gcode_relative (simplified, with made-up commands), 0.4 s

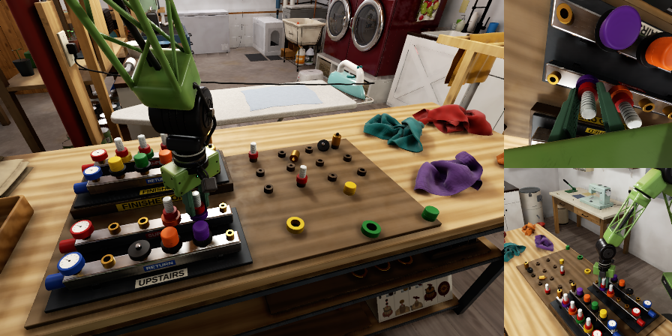R 639 125 936, 0 1 -100, -93 37 1, 29. Base. Camera 272 -137 1367, 76 27 -59, 33 -94 0

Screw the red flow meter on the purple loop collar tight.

G91 G1 X0.8 Y0.1 Z-0.2 A0.0 B0.0 C-34.3 S19.4
